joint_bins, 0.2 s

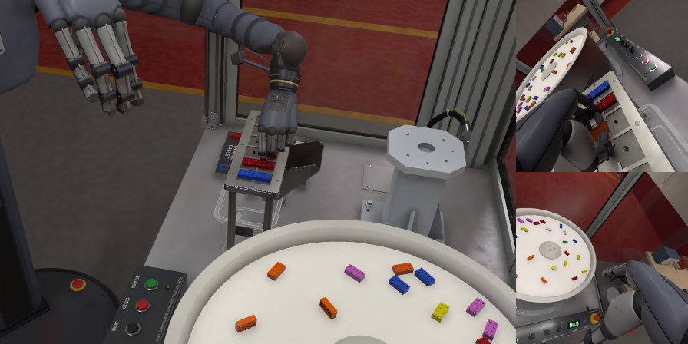R joints 118 10 -80 65 -102 94 -126, 610 -11 1380, 0 0 -100, 100 0 0, 96, tips 15 -12 123, 21 106 124, 4 106 125, -13 107 122, -28 104 102. L joints -3 65 5 95 99 -68 -56, 453 425 970, 5 -7 -100, -60 79 -9, 3, tips 18 -33 106, 19 -60 108, 6 -44 66, -10 -40 58, -21 -40 53. Torso joints 783. Base. Camera 1146 -297 1721, -55 56 -62, 68 73 6

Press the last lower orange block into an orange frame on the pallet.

128 128 128 128 128 128 128 255 128 128 128 128 128 128 128 128 128 128 128 128 128 128 128 128 128 128 128 128 128 128 0 128 128 128 128 128 128 128 127 127 127 127 127 128 127 127 128 128 128 128
